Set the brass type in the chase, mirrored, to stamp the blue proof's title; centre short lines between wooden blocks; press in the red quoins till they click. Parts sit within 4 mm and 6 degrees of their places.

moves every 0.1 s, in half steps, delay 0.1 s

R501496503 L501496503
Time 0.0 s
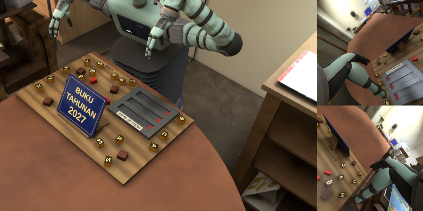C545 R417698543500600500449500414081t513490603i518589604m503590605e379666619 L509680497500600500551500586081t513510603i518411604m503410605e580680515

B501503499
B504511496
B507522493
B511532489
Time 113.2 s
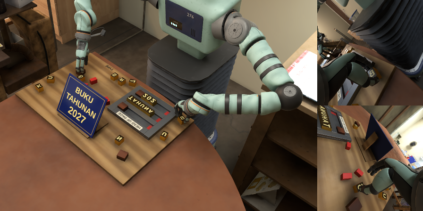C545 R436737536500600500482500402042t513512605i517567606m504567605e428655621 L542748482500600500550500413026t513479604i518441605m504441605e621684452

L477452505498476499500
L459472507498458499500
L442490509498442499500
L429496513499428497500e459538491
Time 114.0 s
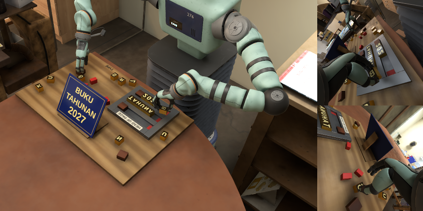C545 R436737536500600500482500402042t513512605i517567606m504567605e428655621 L518741485506600499598494479026t513479604i518441605m504441605e601695449

L415496513499416497500
L415496513499416497500
L417496514499418497500
L429496513499428497500
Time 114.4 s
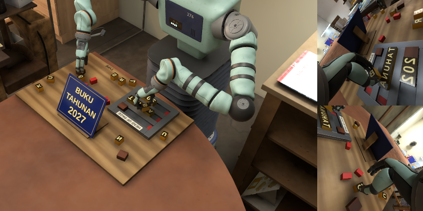C545 R436737536500600500482500402042t513512605i517567606m504567605e428655621 L499741488508600504591491541026t513479604i518441605m504441605e573703453

L444496510501442498500
L460504506500458500500
L477512504498474499500
L492520502499488502500
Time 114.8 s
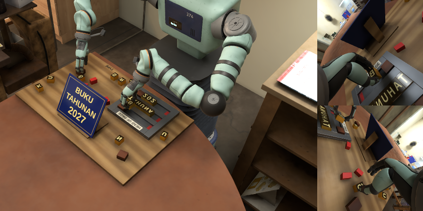C545 R436738536500600500482500402042t513512605i517567606m504567605e428655621 L487742489507599508567489573026t513479604i518441605m504441605e559704458

L499524502
L502516501500500500500
hold
hold
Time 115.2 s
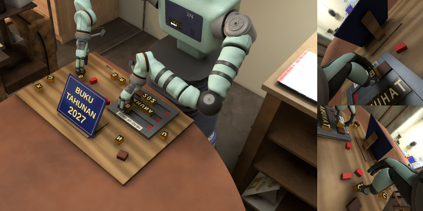C545 R436737536500600500482500402042t513512605i517567606m504567605e428655621 L486747489507599508565489575026t513479604i518441605m504441605e559706460

hold
hold
L504496500
L505496498
hold
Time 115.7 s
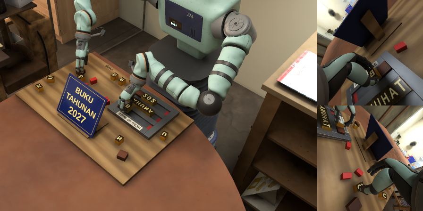C545 R436738536500600500482500402042t513512605i517567606m504567605e428655621 L486747489507599508565489575026t513479604i518441605m504441605e559706459

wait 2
L504498502
L503504504
L501506503500502500500
L500502500
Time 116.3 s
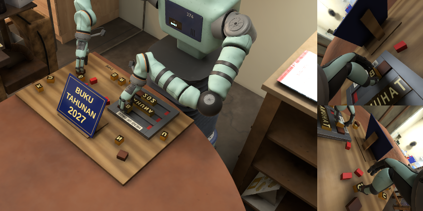C545 R436738536500600500482500402042t513512605i517567606m504567605e428655621 L486748490507599508565489575026t513479604i518441605m504441605e559707460

L501500498497500501500
L502502501493500505500
L504506505490500510500
L503504506491500509500
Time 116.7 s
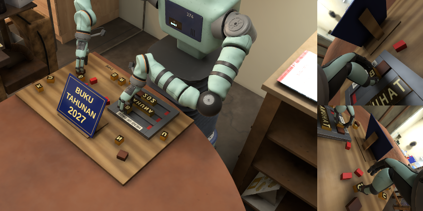C545 R436738536500600500482500402042t513512605i517567606m504567605e428655621 L486749490505600504566494575026t513479604i518441605m504441605e560709460

L502502505494500506500
L503500504
L504498502499500502500
hold
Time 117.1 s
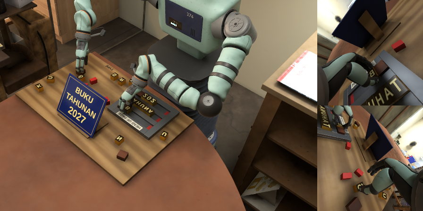C545 R436738536500600500482500402042t513512605i517567606m504567605e428655621 L486750490501600501566499575026t513479604i518441605m504441605e560710461

hold
L502498501t500494499i499504499m500503499
L502500501t500501500i500501500m500501500
Li500499500m500499500
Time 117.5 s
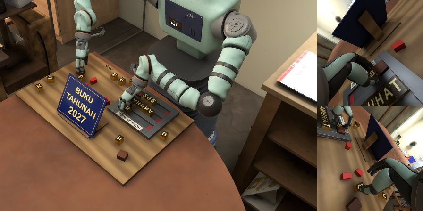C545 R436738536500600500482500402042t513512605i517567606m504567605e428655621 L486750490501600500566499575028t512481605i518441605m504441605e560710461

Lt500501500i500498500m500498500
L504494502t500501500i500497500m500497500
Lt500502500i500497500m500497500
L503490499t500507500i500493500m500494500
L503484499i500495500
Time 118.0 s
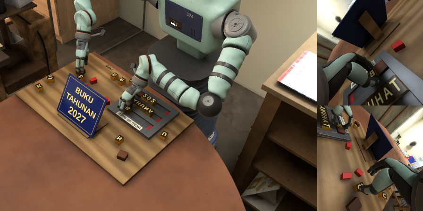C545 R436738536500600500482500402042t513512605i517567606m504567605e428655621 L486750490501600500566499575032t512482605i518438605m503438605e560710461

L502476501
L501470498
L500474484500498500500
L498482467
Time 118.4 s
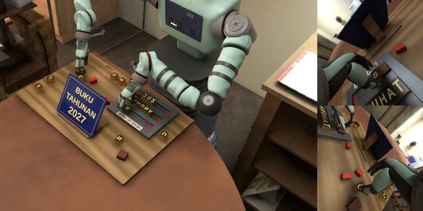C545 R436738536500600500482500402042t513512605i517567606m504567605e428655621 L486745490501600501566499575042t512488605i518433605m503433605e559708460

L493490442500496500500
L492496420499494502500
L488496402499494502500
L487498395499494502500
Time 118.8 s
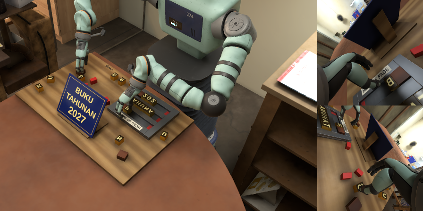C545 R436738536500600500482500402042t513512605i517567606m504567605e428655621 L484744475501600500563499578042t512488605i518433605m503433605e564704455

L490500403499494502500
L492504420499494502500
L493514446
L498524467497498501500
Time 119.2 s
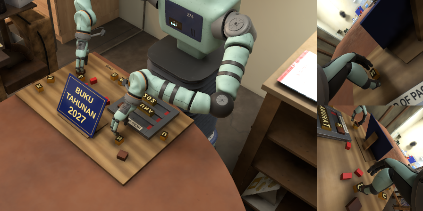C545 R436737536500600500482500402042t513512605i517567606m504567605e428655621 L481745455500600500560500580042t512488605i518433605m503433605e567701453

L500516484
L502504496500498500500
hold
hold
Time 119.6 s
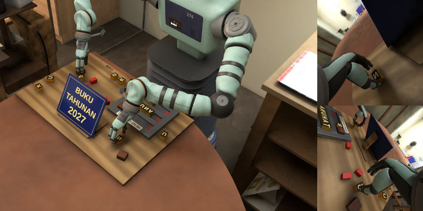C545 R436737536500600500482500402042t513512605i517567606m504567605e428655621 L480749452500600500559500581042t512488605i518433605m503433605e567702454

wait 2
R502498501 L502498501
R502500501e498496492 L502500501e498488504
Re496492486 Le500480509
Re496488486 Le500476516
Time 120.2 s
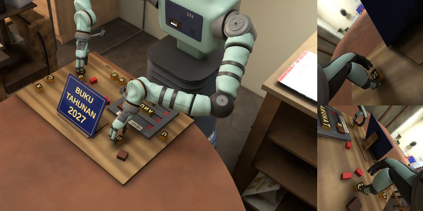C545 R436738536500600500482500402042t513512605i517567606m504567605e428654620 L480749452500600500558500581042t512488605i518433605m503433605e567700454

Re497488485 Le501476519
Re497488485 Le500474521
Re498490487 L503498499e500476521
R502496501e499492490 Le499478518
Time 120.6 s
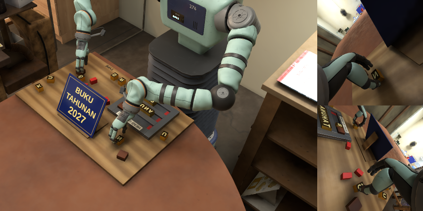C545 R436738536500600500482500402042t513512605i517567606m504567605e428651618 L480749452500600500559500581042t512488605i518433605m503433605e568694459

Re499494493 L502496501e499482511
R503496499 Le499490506
hold
hold
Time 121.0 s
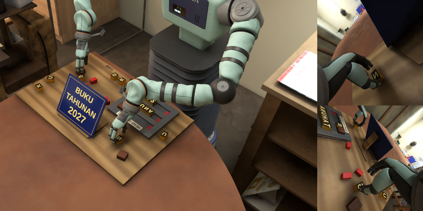C545 R436738536500600500482500402042t513512605i517567606m504567605e428650617 L480749452500600500559500581042t512488605i518433605m503433605e567692460

hold
hold
hold
L504510500t500494500i500505500m500505500
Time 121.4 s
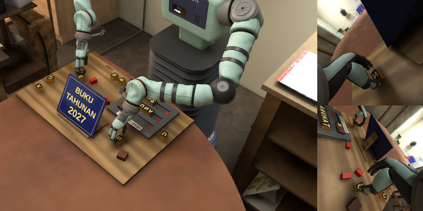C545 R436738536500600500482500402042t513512605i517567606m504567605e428650617 L480749452500600500559500581042t512488605i518433605m503433605e567692460

L505520498
L504514497499502502500t500494500i500505500m500505500
Lt500495500i500505500m500505500
Lt500496500i500505500m500505500
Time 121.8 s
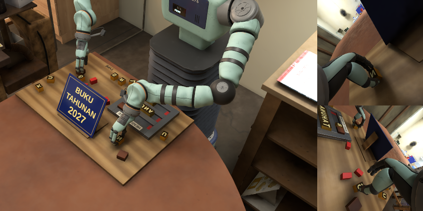C545 R436737536500600500482500402042t513512605i517567606m504567605e428650617 L480752452500600500559500581031t512482605i518439605m503439605e568693461

Lt500496500i500505500m500505500
Lt500501500i499500500
Lt501495499i500502499m500502499
Lt501489497i500505498m500502498
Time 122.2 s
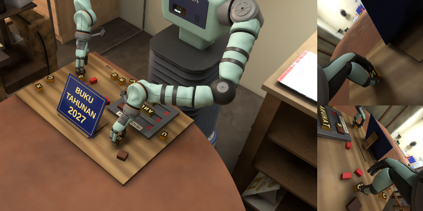C545 R436737536500600500482500402042t513512605i517567606m504567605e428650617 L480752452500600500559500581028t513482605i517441605m503442606e568693461

L502490501t501484496i500508498m500503498
L502470501m500504499
L504450502t501487497i500508499m500505499
L512444511
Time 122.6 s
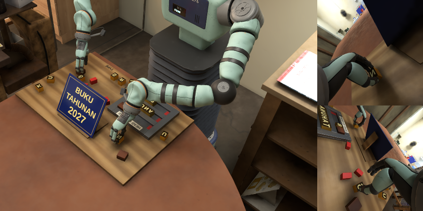C545 R436737536500600500482500402042t513512605i517567606m504567605e428650618 L481747452500600500559501581026t513479604i518441605m503441605e569691460

L525450521503502499500
L542470535504502497500i499509498
L555488549505502496500e535500490
L567498560505504496500e542502491
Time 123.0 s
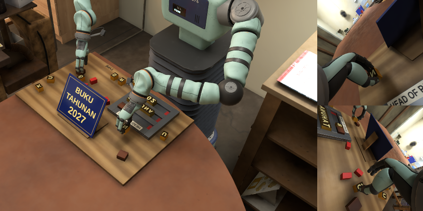C545 R436737536500600500482500402042t513512605i517567606m504567605e428650618 L489740459501600502560498580026t513479604i518442605m503441605e575690457

L575500567506506497500
L578498570507506495500
L576498569506506494500
L567498560506504494500
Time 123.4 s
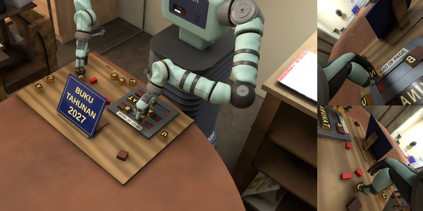C545 R436737536500600500482500402042t513512605i517567606m504567605e428650617 L507740476504600506564493576026t513479604i517442605m503441605e586692456

L555500549505504496500
L540508536
L526514523502502496500
L514522512
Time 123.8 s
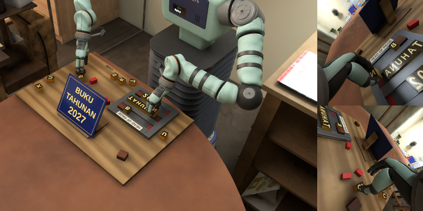C545 R436737536500600500482500402042t513512605i517567606m504567605e428650617 L514742482506600507565490575026t513479604i517442605m503441605e591695457

L504526505e503506504
L502516501
L502502501
hold
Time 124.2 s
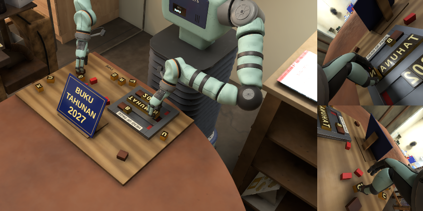C545 R436737536500600500482500402042t513512605i517567606m504567605e428650617 L514746483507599508565490575026t513479604i517442605m503441605e591696458

hold
L502498501502500501500
L501500503503500504500
L499504502502502505500
L497504501502502505500
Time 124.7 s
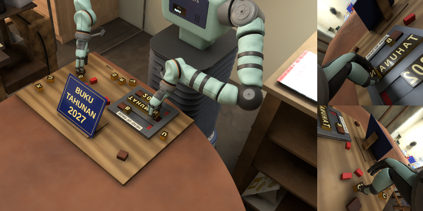C545 R436737536500600500482500402042t513512605i517567606m504567605e428650617 L514747483505599509566490575026t513479604i517442605m503441605e592696458

L498502499
L500502500498500504500
L504504505492500507500
L505504507488500509500
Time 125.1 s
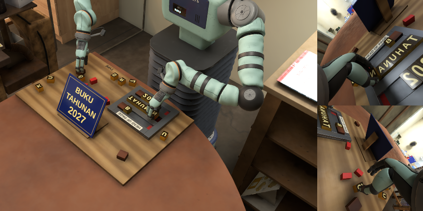C545 R436737536500600500482500402042t513512605i517567606m504567605e428650617 L513748483502600508566493574026t513480604i517442605m503441605e593698459

L503504506491500509500
L500502504494500506500t500487497
L501500503
hold
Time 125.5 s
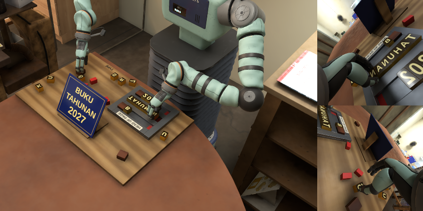C545 R436737536500600500482500402042t513512605i517567606m504567605e428650617 L513750484497600502567501575026t512480604i517442605m503441605e594700461

hold
L502498501t500489497i500507498
L502500501t500495499i500503499m500502499
Lt500501500i500499500m500499500
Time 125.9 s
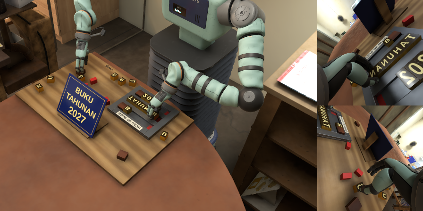C545 R436737536500600500482500402042t513512605i517567606m504567605e428650617 L513750484497600502567501575026t512480604i517442605m503441605e594700461

hold
L502496501t500502500i500498500m500498500
L502494501t500502500i500498500m500497500
L502490501t500505500i500495500m500495500
L502484501t501506500i500493500m500494500
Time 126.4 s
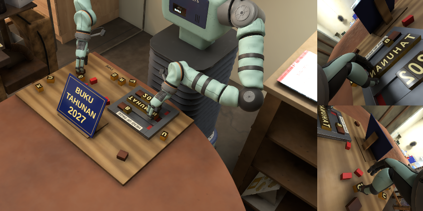C545 R436737536500600500482500402042t513512605i517567606m504567605e428650617 L513750484497600502567501575031t512482604i517439605m503439605e594700461

L502476501
L504470497i500497500
L511476476498494499500
L523488451499486497500e522474485
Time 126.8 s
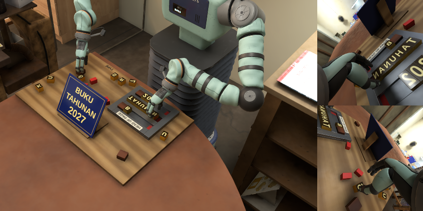C545 R436737536500600500482500402042t513512605i517567606m504567605e428650617 L514745483497600502566501575042t513488604i517433605m503433605e595698459

L535496419499478497500e538464480
L542504400497474496500e548462483
L535516416499478497500e536476492
L525524446498486499500e522490498
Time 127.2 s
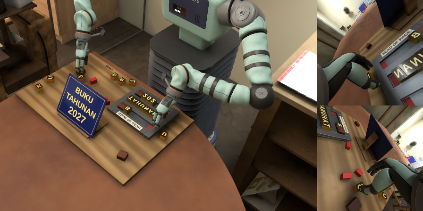C545 R436737536500600500482500402042t513512605i517567606m504567605e428650617 L521745465499600501553500585042t513488604i517433605m503433605e604691456

L512516475498492499500e509500500
L503502495
hold
hold
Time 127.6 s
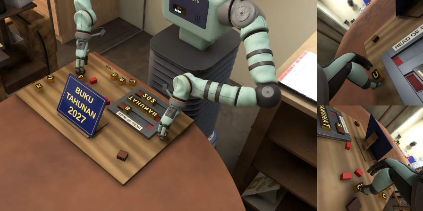C545 R436737536500600500482500402042t513512605i517567606m504567605e428650617 L523748460500600500549500587042t513488604i518433605m503433605e605690456

hold
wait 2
L499498502
hold
hold
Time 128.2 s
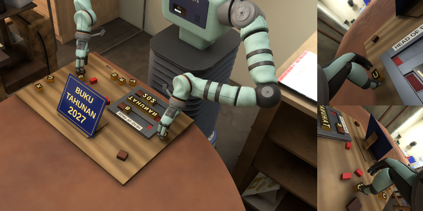C545 R436737536500600500482500402042t513512605i517567606m504567605e428650617 L523749460500600500549500587042t513488604i518433605m503433605e605691457

hold
L502510501t500494500i500505500m500505500
L503522499
L503516499i500505500m500505500
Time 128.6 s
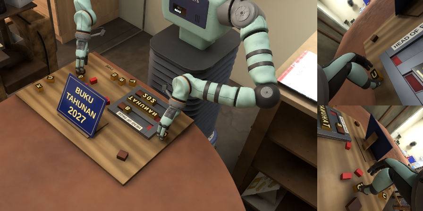C545 R436737536500600500482500402042t513512605i517567606m504567605e428650617 L523751460500600500549500587036t513485605i517436605m503436605e605692457

L502504501t500495500i500505500m500505500
Lt500496500i500505500m500505500
Lt500496500i500505500m500505500
L502498501t500501500i500503500m500501500
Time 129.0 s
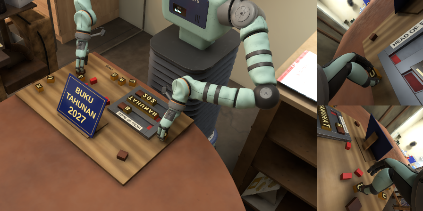C545 R436737536500600500482500402042t513512605i517567606m504567605e428650617 L523752460500600500549500587028t513481605i517441606m503441606e604692457

Lt500495499i500503499m500501499
L502496501t501489498i500505499m500503499
L502492501t501485496i500507498m500504498
L502470501
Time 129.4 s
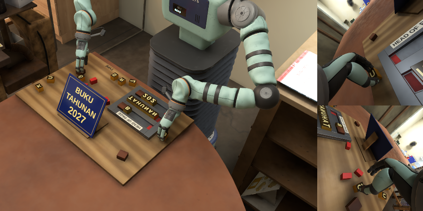C545 R436737536500600500482500402042t513512605i517567606m504567605e428650617 L523752460500600500549500587026t513480604i518442605m503441605e605692457

L499450502500502500500t501486497i500510498m501506499
L489446512500504500500
L473452524503506499500
L451470539504508497500m500506498e441504495
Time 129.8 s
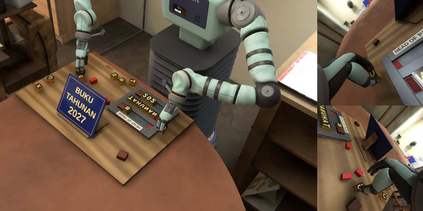C545 R436737536500600500482500402042t513512605i517567606m504567605e428650617 L520742462500600501551499586026t513480605i518442606m504442606e602689455

L432488554505512496500e418516503
L417496568506514497500e402524512
L411498574506516497500
L418496567506516497500
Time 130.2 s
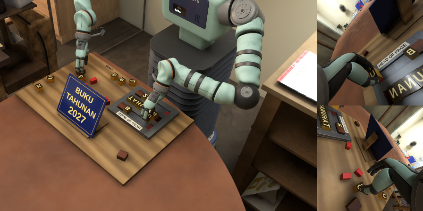C545 R436738536500600500482500402042t513512605i517567606m504567605e428650617 L502741476504600505559494580025t513480605i518443606m504442605e581694458

L433496555506512497500
L455502539504508497500
L476510523503506499500
L490520510
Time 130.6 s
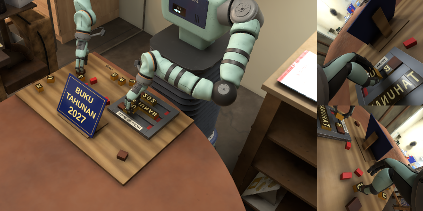C545 R436737536500600500482500402042t513512605i517567606m504567605e428650617 L491742485507599508565489575025t513480605i518443606m504442605e569696462

L498526504
L502516501
hold
hold
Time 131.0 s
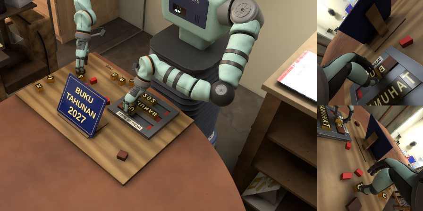C545 R436737536500600500482500402042t513512605i517567606m504567605e428650617 L490746486507599508565489575025t513480605i518443606m504442605e569698464

hold
hold
hold
L505496498
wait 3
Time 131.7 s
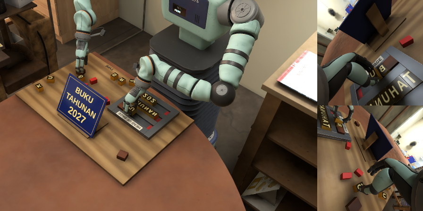C545 R436737536500600500482500402042t513512605i517567606m504567605e428650617 L491746486507599508565489575025t513480605i518443606m504442605e569698464

L502500501
L500504500498500499500
L498504499
L498502499
L500502500498500504500
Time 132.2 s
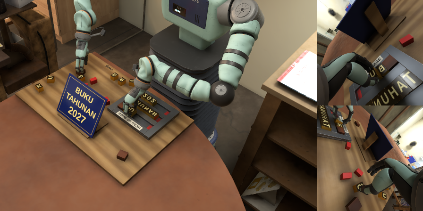C545 R436737536500600500482500402042t513512605i517567606m504567605e428650617 L490748485508599508565489575025t513480605i518443606m504442605e569698464

L503502504493500508500t502485496m500505498
L504504505490500510500
L503504506491500509500
L502504505492500507500e498502504
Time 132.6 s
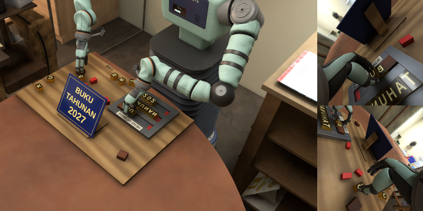C545 R436737536500600500482500402042t513512605i517567606m504567605e428650617 L490749486502600502565497576025t513480605i518443606m504442605e570701465

hold
hold
L502496501
Re501512507
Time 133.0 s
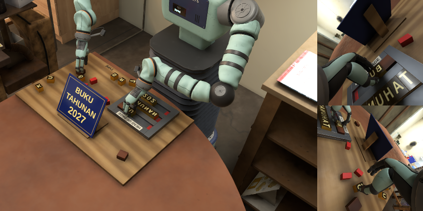C545 R436737536500600500482500402042t513512605i517567606m504567605e428650617 L490750486500600499565500576025t513480605i518443606m504442605e570700465

Re503526515
Re505534521
Re507542524
Re509546525
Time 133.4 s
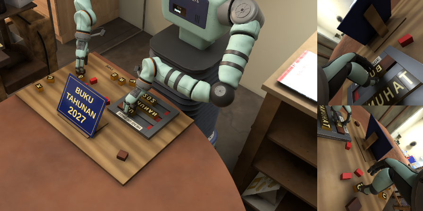C545 R436737536500600500482500402042t513512605i517567606m504567605e429657622 L490750486500600500565500576025t513480605i518443606m503442605e570701465

Re510546519
Re512550520
Re515556522
Re518560521
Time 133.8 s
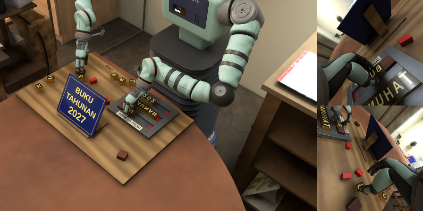C545 R436737536500600500482501402042t513512605i517567606m504567605e432668628 L490750486500600500565500576025t513480605i518443606m503442605e570700465

Re522566519
Re527572517
Re525560512
hold
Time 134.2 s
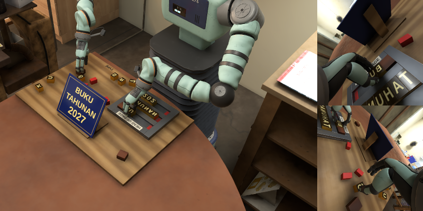C545 R436737536500600500482500402042t513512605i517567606m504567605e437681632 L490750486500600500565500576025t513480605i518443606m503442605e570700465

hold
hold
R489496494501492503500 L502498501t501492498i499505498m500503499
R472496489500482504500 Lt500499500i500501500m500501500
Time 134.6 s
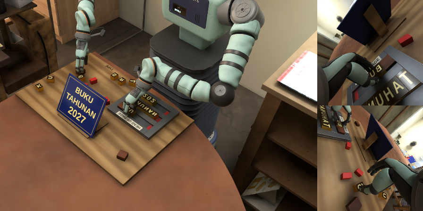C545 R435738535499600501484500401042t513512605i517567606m504567605e437681631 L490750486500600500565500576026t513480605i518443606m503442605e569700465

R452498480500470509500 L502498501t500501500i500499500m500499500
R432498474500458512500 Lt500501500i500498500m500498500
R415496467499450513500e482506446 Lt500502500i500498500m500497500
R404496463498444517500e487522433 L503494499t500502500i500497500m500497500
